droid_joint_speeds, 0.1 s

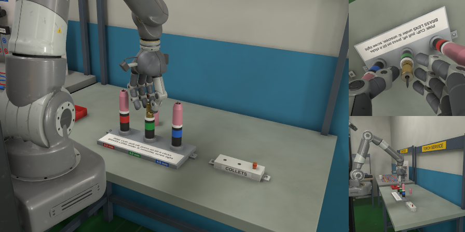R joints -26 12 -12 119 -12 58 -82, 489 111 149, 0 0 -100, 21 98 0, 28, tips 0 -26 176, 30 24 178, 0 25 179, -30 24 178. Torso joints 716. Camera -243 -601 570, 70 58 -41, 65 -76 3

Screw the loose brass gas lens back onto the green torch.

[0.27, -0.01, 0.29, 0.00, -0.08, 0.00, -1.86, 0.82, 0.000, 0.000, 0.000, 0.000, 0.000, 0.000, 0.000, 0.000, 0.000, 0.000, 0.000, 0.000, 0.000]
